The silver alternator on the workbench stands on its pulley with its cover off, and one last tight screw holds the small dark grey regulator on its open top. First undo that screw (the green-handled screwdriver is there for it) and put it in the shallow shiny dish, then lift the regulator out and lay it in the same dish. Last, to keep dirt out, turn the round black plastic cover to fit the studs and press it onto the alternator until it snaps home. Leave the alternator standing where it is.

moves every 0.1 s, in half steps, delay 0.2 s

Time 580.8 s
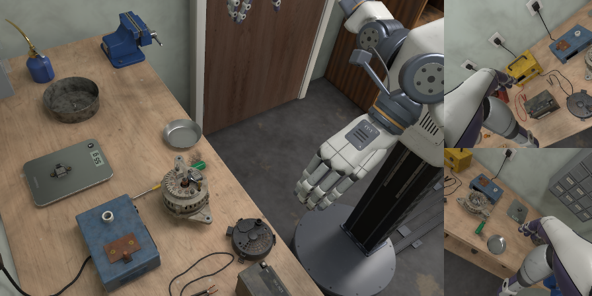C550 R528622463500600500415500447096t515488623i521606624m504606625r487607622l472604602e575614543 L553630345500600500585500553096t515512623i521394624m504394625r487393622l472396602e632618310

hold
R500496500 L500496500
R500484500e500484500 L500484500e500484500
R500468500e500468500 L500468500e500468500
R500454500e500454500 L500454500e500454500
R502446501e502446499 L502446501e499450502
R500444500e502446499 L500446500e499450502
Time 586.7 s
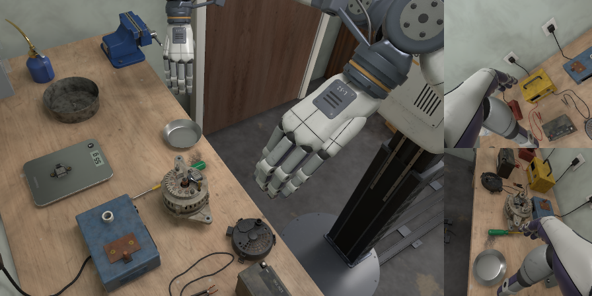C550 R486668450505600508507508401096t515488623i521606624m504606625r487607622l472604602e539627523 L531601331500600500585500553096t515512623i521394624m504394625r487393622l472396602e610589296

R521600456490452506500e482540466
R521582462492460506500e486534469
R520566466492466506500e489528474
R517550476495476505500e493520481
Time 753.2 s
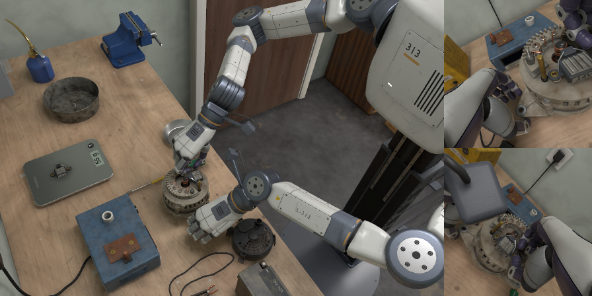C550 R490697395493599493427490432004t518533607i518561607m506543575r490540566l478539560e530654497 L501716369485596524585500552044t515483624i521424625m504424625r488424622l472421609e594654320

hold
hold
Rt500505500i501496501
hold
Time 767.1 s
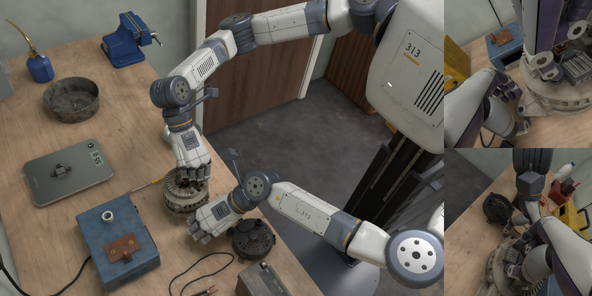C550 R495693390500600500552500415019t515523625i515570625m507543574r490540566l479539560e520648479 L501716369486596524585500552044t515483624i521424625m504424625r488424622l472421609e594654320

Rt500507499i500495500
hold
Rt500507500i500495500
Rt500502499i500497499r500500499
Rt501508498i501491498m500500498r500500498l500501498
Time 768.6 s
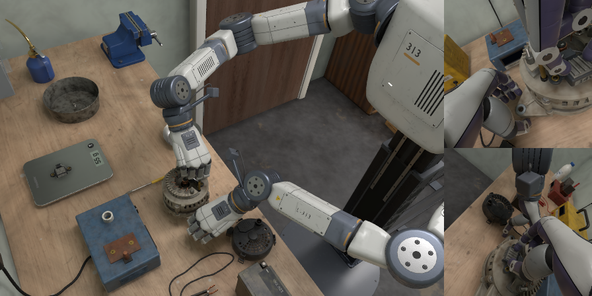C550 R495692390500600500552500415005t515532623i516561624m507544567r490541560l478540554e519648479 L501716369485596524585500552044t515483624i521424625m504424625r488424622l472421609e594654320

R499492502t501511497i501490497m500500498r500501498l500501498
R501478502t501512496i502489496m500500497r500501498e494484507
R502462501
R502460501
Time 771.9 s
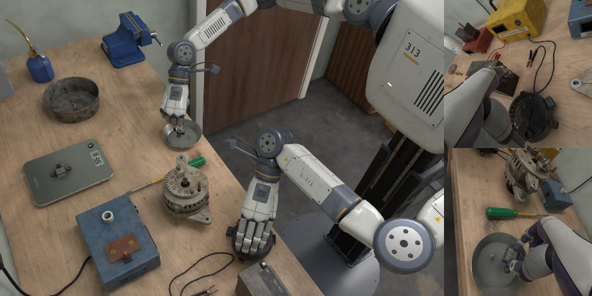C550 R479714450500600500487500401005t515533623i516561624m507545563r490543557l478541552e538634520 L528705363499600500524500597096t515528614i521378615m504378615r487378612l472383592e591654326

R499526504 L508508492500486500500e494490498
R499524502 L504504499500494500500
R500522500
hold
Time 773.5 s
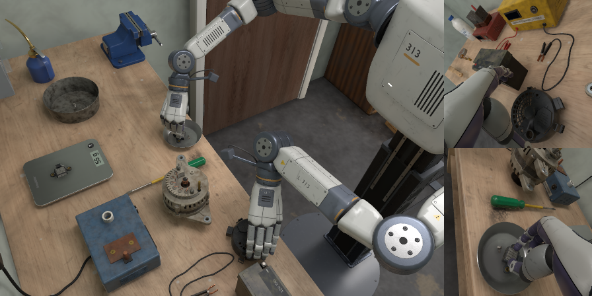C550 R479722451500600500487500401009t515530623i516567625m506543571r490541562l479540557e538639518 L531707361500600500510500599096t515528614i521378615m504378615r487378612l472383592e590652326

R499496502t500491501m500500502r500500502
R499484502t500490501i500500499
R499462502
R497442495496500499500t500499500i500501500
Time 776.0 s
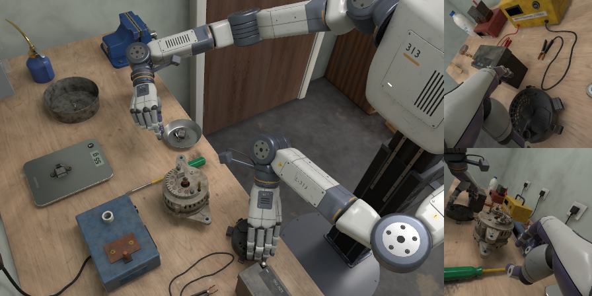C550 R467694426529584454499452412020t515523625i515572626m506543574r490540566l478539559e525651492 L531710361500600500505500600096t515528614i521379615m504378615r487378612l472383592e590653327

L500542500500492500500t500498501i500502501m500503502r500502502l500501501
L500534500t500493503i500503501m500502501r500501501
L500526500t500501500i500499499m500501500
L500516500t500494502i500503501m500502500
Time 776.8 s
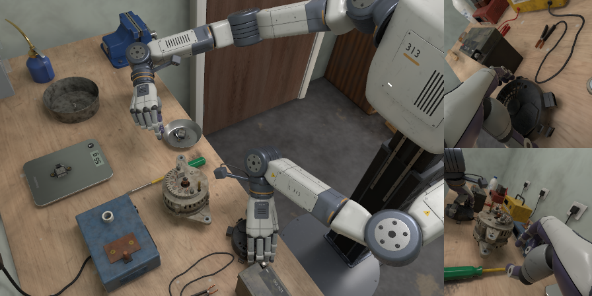C550 R467695426529584454499452412020t515523625i515572626m506543574r490540566l478539559e525651492 L531722361500600500497500600096t515514620i521388619m504384618r488380614l472384594e590658332

Lt500513494m500497499
Lt500497503i500510507m500512507r500512508l500511508
Lt500490507i500512508
Li500516507m500513506r500513506l500511507
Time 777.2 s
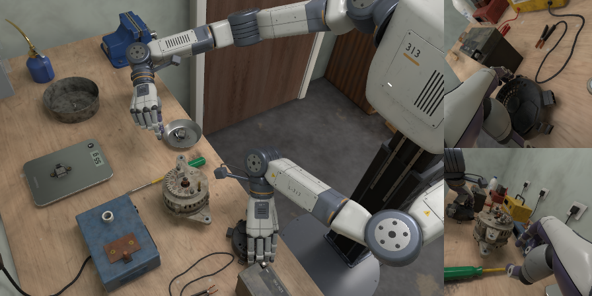C550 R467695426529584454499452412020t515523625i515572626m506543574r490540566l478539559e525651492 L531722361500600500497500600096t515525615i521381617m504381618r488380614l472385594e590658332

Lt500492504i500503501m500513502r500515502l500510505
Lt500495502m500512500r500513500l500505503
L500502500t500489504i500503501m500501500r500502500l500498499
Lt500476507i500510503m500502501r500497500
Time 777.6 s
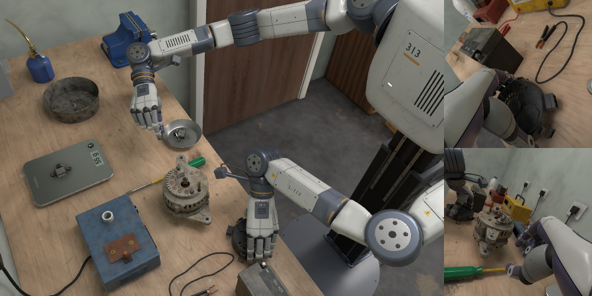C550 R467695426529584454499452412020t515523625i515572626m506543574r490540566l478539559e525651492 L531721361500600500497500600096t515520620i521391623m504395625r488399622l473404606e590658332

Lt500465507i500515504m500506501
Lt500464506i500516504m500510501r500505501
Li499517504m500512501l499498499
Lt500469505
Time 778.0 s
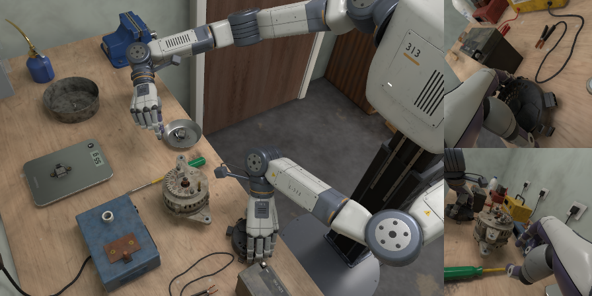C550 R467695426529584454499452412020t515523625i515572626m506543574r490540566l478539559e525651492 L531721361500600501497499600096t515515622i521392623m504393625r487397621l473401605e590658332

Lr501506501
L501498498
L501488498
L501470498
L498452499500504500500
L498434501500512500500e489464478
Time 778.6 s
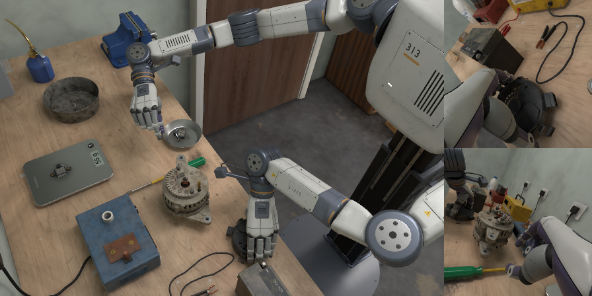C550 R467695426529584454499452412020t515523625i515572626m506543574r490540566l478539559e525651492 L531720361500600500497500600096t515515622i521393623m504394625r487398622l472401605e590657331

L495418503500520500500e478432467
L495404505500526500500e470400458
Re498494501 L493392502500532500500t499469505m501512501e469378456
L493386504500536500500e475364464
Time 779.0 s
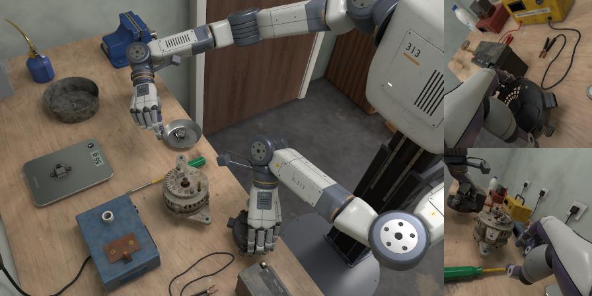C550 R467695426529584454499452412020t515523625i515572626m506543574r490540566l478539559e525651492 L531706361500600500506500600096t515515622i521393623m504394625r487398622l472401605e586645325

L492386506501538498500e483362472
L489402509501538498500e493386479
L480420513501538498500
L470450517500538500500
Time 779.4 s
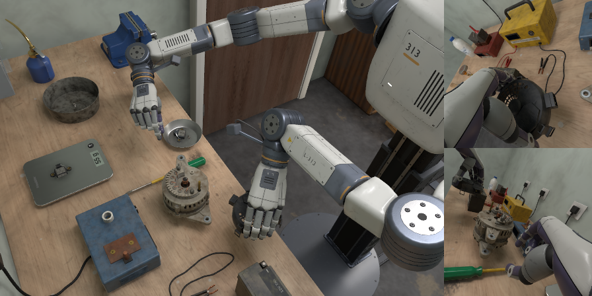C550 R467695426529584454499452412020t515523625i515572626m506543574r490540566l478539559e525650492 L529684362500600500530500595096t515515622i521393623m504394625r487398622l472401605e583620319

L461472522500538500500
L456490525500540500500t498470505i499516504r501506501
L453498528500540500500
L453500528500540500500
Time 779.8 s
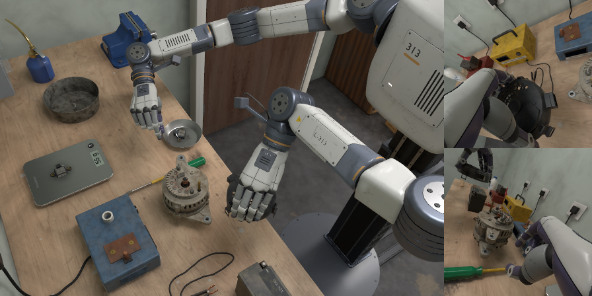C550 R467695426529584454499452412020t515523625i515572626m506543574r490540566l478539559e525650492 L523675366500600500554500584096t515515622i521393623m504394625r487398622l472401605e582614319

L453500528499540502500
L453500528501540502500
L453500528502540501500
L453500528500538500500
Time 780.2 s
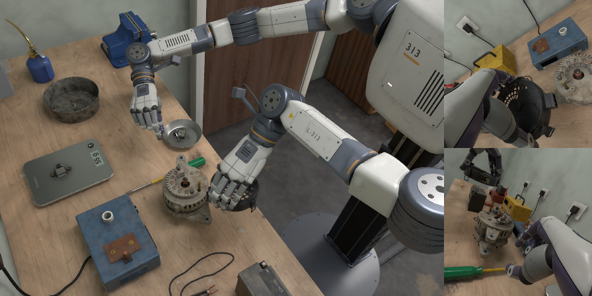C550 R467695426529584454499452412020t515523625i515572626m506543574r490540566l478539559e525650492 L515675371501600500573500568096t514515622i521393623m504394625r487398622l472401605e581613321

L453500528499538502500
L453500528501540502500
L455498529502540501500
L453500528502540501500e491526518
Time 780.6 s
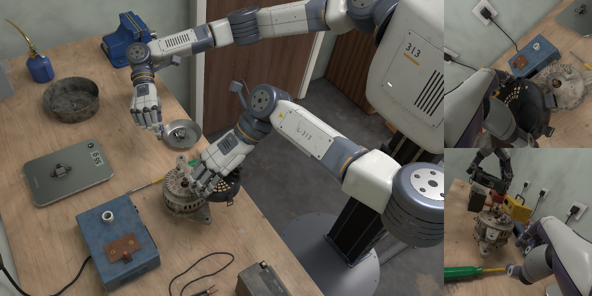C550 R467695426529584454499452412020t515523625i515572626m506543574r490540566l478539559e525650492 L505675377501600499589500546096t514515622i521393623m504394625r487398622l472401605e579614324

L452504530501538502500e493538519
L455510529501536502500e494550521
L458514524499532502500e494538523
L467514520500526500500e494526523
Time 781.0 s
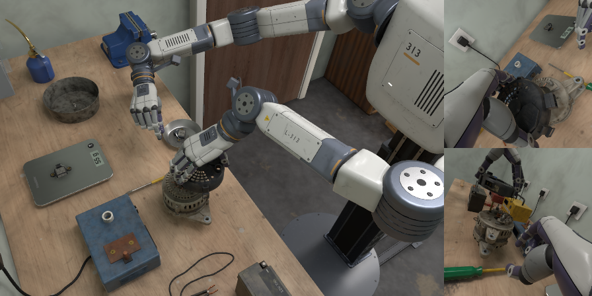C550 R467695426529584454500452412020t515523625i515572626m506543574r490540566l478539559e525650492 L495675384500600500599500516096t514515622i521393623m504394625r487398622l472401605e577621329

L477510514500518500500e495514517
L489506509502510501500t499471505e498506508
hold
hold
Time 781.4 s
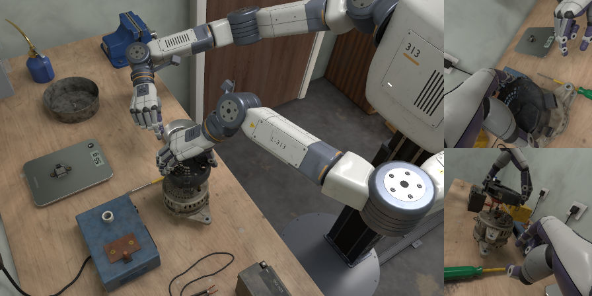C550 R467695426529584454499452412020t515523625i515572626m506543574r490540566l478539559e525650492 L489678387501600500600499501096t514515622i521393623m504394625r487398622l472401605e576624332

L501498498
hold
L498500499
L496508501
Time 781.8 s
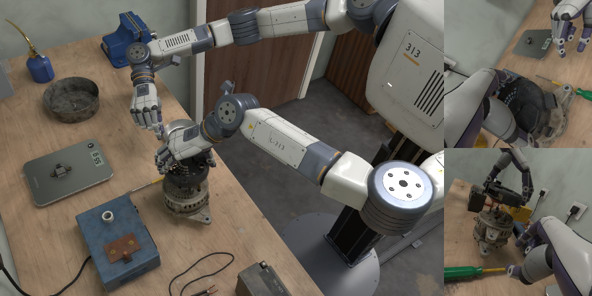C550 R467695426529584454499452412020t515523625i515572626m506543574r490540566l478539559e525650492 L488678387500600500600500499096t514515622i521393623m504394625r487398622l472401605e576624332

L496518501
L496526501
L496532501t499472505i498517504r501507501
L498532501
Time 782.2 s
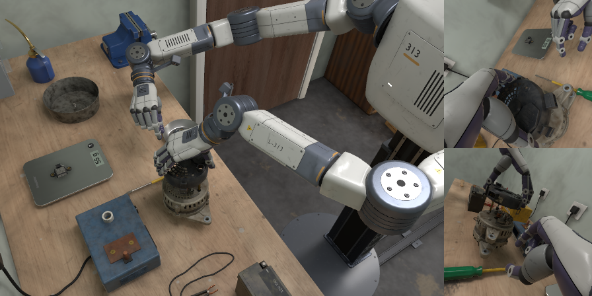C550 R467695426529584454499452412020t515523625i515572626m506543574r490540566l478539559e525650492 L488681388500600500600500499096t514515622i521393623m504394625r487398622l472401605e576626333

L500532500
L500532500
L500530500
L500524500
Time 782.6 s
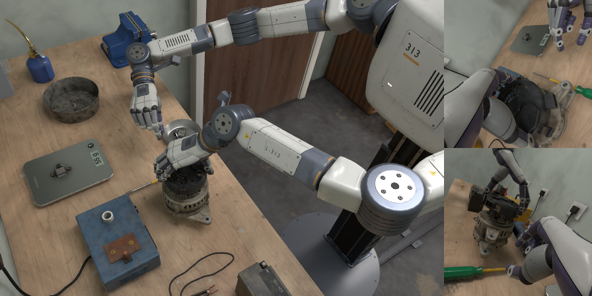C550 R467695426529584454499452412020t515523625i515572626m506543574r490540566l478539559e525650492 L487688388500600500600500499096t514516622i520394623m504394625r487399622l472401605e576630335

L502520501
L500516500
L500512500
L500512500e503518505
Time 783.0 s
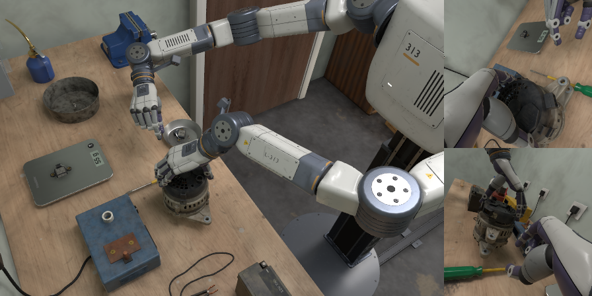C550 R467695426529584454499452412020t515523625i515572626m506543574r490540566l478539559e525650492 L487692388500600501600500499096t514516622i520394623m504394625r487399622l472401605e577632335

L500512500e505522504
Le503516503
Lt499473505i499516504
hold
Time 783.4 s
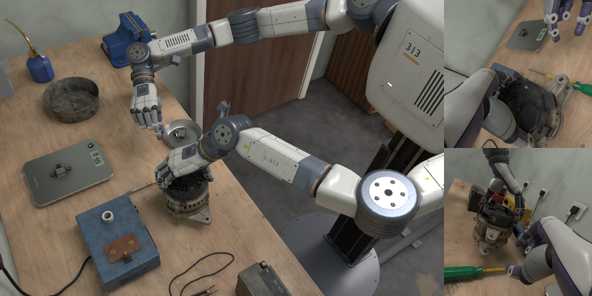C550 R467695426529584454499452412020t515523625i515572626m506543574r490540566l478539559e525650492 L487694388500600500600500499096t514516622i520394623m504394625r487399622l472401605e577635336

hold
L500504500
L500508500
L500510500
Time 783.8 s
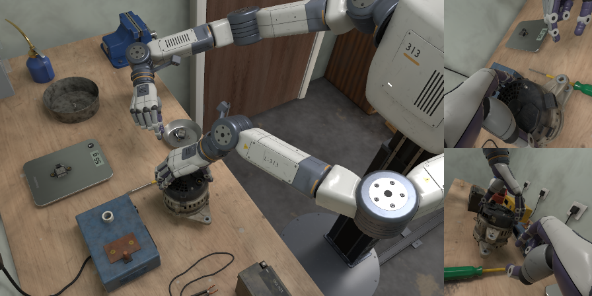C550 R467695426529584454499452412020t515523625i515572626m506543574r490540566l478539559e525650492 L487694388500600500600500499096t514516622i521394623m504394625r487399622l472401605e577635336

L500510500
L500514500
L500518500
L500522500
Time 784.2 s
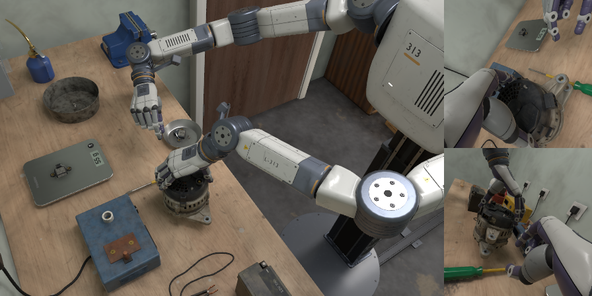C550 R468694426529584454500452412020t515523625i515572626m506543574r490540566l478539559e525650492 L487695388500600501600500499096t514516622i520393623m504394625r487399622l472401605e577636336

L500526500
L501528498
L501532498t502465506i500515504m500510501r500504501
hold
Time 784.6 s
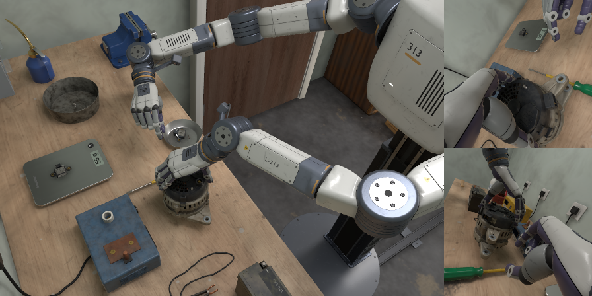C550 R468694426529584454500452412020t515523625i515572626m506543574r490540566l478539559e525650492 L487695388499600500600501499096t514516621i520393623m504395625r487399622l472401605e577636337

hold
hold
L499524498498498499500
L499518498
L499510498
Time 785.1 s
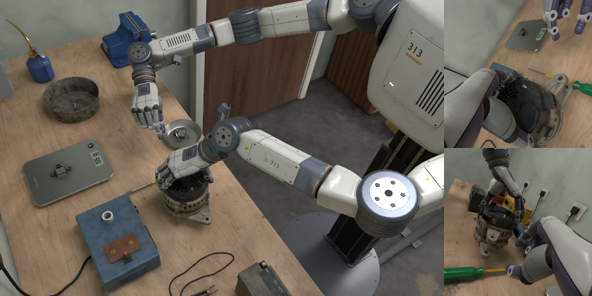C550 R468694426529584454500452412020t515523625i515572626m506543574r490540566l478539559e525650492 L487695388500600501600500499096t514516622i521393623m503394625r487398622l472401605e577636337

L501504498
L499498498500500500500
L498494499
L498494499t500466505
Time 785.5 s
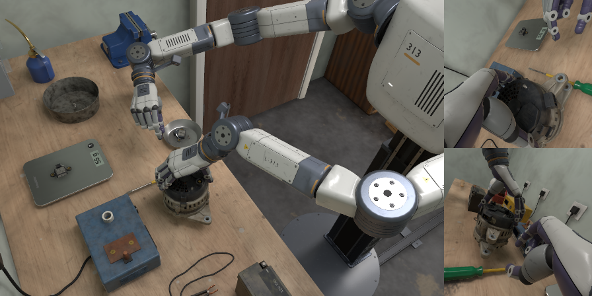C550 R468695426529584454499452412020t515523625i515572626m506543574r490540566l478539559e525650492 L488695388500600500600500500096t515515622i521393623m503394625r487398622l472401605e577636336

hold
Lt498467505
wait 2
R501494504t500497500i500502500 L498498499t499484504i500508503m500505501r501502500l500499500
R502488509t500495500i500505500 L498500499t500499500i500500501m500499500r500499500
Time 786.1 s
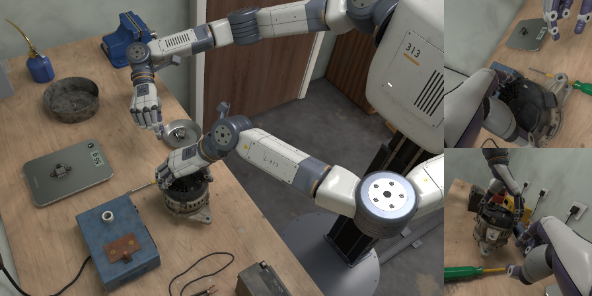C550 R467695426529584454499452412020t515523625i515572626m506543574r490540566l478539559e525650492 L488695388501600500600499500096t516515622i521393623m503394625r487398622l472401605e577636336

R505482512t500495500 Lt500502499i500498499m500498499r500498500l500498499
R507482512t500496500i500504500 L500502500t500503498i500497498m500496498r500496500l500497498
R507482512t500495500i500504500 Lt499507495i500489492m500489493r500487494l500488492
R504480514i500504500 Lt500509494i500491494l501489493
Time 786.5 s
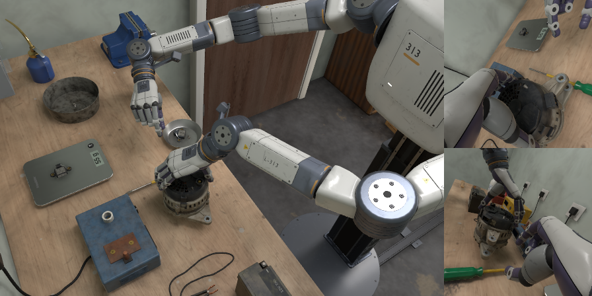C550 R468692428529584454499452412027t515518625i515577626m506543574r490540566l478539559e526649495 L487695388500600500600500500096t516518621i521390622m503392624r487396622l472399604e577636336

R504480514t500494500i500505500 Lt498505496i500495497r501489494
R504480514 L500498500t500502498m501497498r501494496l499492494
R504482514t500494500i500505500 L500490500
R507480512t500495500i500505500 L500476500t500502499i500498499m500497499r500497498l499495496
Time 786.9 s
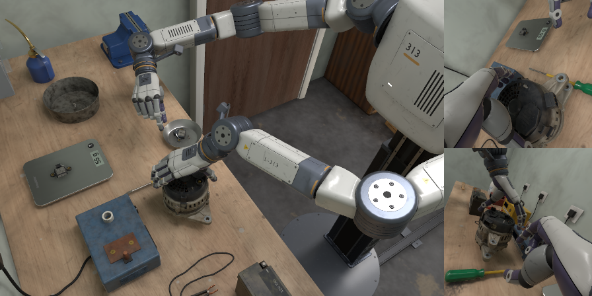C550 R469688430529584454499452412036t515512625i515582626m506543574r490540566l478539559e527647499 L487695388500600500600500500096t515525616i521381617m504382618r487382615l473387596e577636336

R506480514t500494500i500506500 L502458501t500502499i500498498m500498499
R507480512t500494500i500506500 L504444499t500502498i500498497m500498498r500497498l500497497
R504480514t500495500i500505500 L512440493500496500500r500498499e500464477
R504480514t500494500i500506500 L525438486500492500500t500502499i500499499m500499499
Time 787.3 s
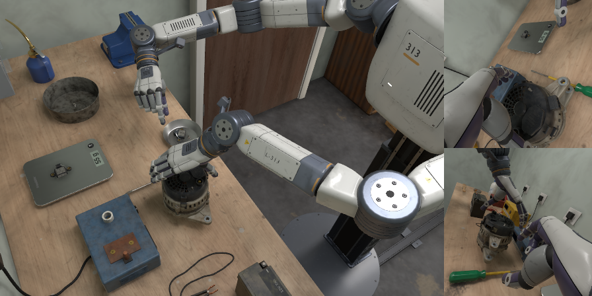C550 R470684433529584454499452412045t515506625i515588626m506543574r490540566l478539559e528646502 L488689388500600500600500500096t515526615i521380616m504379617r488379613l472383592e577634335

R505482512 L547440474500488500500
R506484510 L566440464501482498500
L579442455501478498500
L583444455501478498500
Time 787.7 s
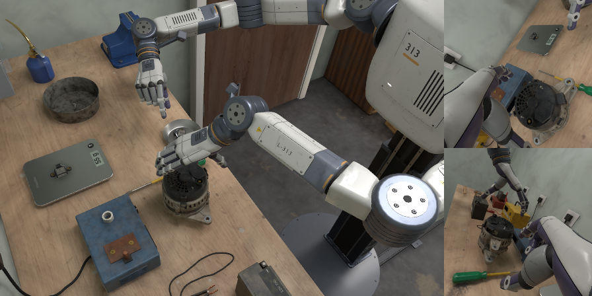C550 R471680435529584454499452412055t514499625i515594626m506543574r490540566l478539559e529644505 L494677384499600500600501506096t515527614i521379614m504379615r488378612l471381591e579628329

R500500500 L576448457501480498500e535470441
L566456464501482498500
L546470475499488498500
L529482485499492498500
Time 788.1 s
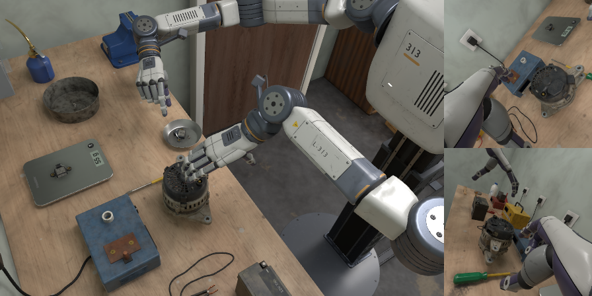C550 R471679436529584454499452412055t514499625i515595626m506543574r490540566l478539559e529643506 L511665374499600500598501522096t515528614i521379614m504378615r488378612l471381591e587621313

L512492493
hold
hold
hold
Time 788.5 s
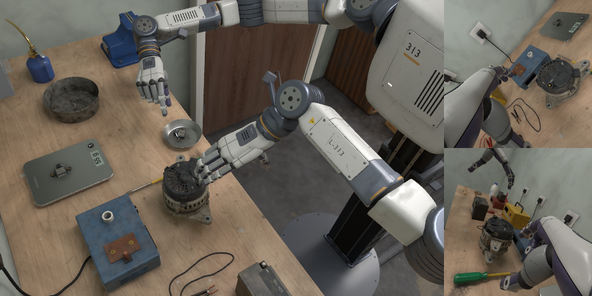C550 R471680436529584454499452412055t514499625i515595626m506543574r490540566l478539559e529643506 L515662372500600500597500526096t515528614i521379614m504378615r488378612l471381591e589620311

L500500500
hold
hold
hold
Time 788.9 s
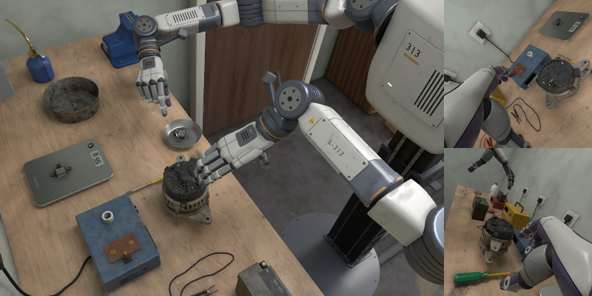C550 R471680436529584454499452412055t514499625i515595626m506543574r490540566l478539559e529643506 L515662372500600500597500525096t515528614i521379614m504378615r488378612l471381591e588620311

hold
hold
hold
hold
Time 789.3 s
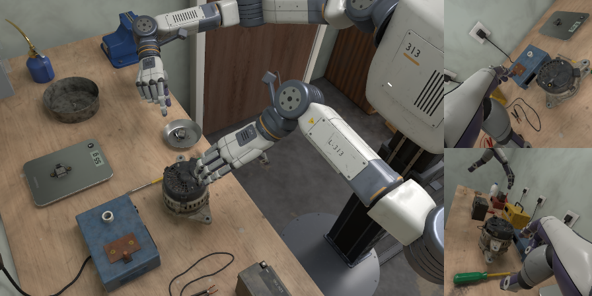C550 R471680436529584454499452412055t514499625i515595626m506543574r490540566l478539559e529643506 L515662372500600500597500525096t515528614i521379614m504378615r488378612l471381591e588620311

done
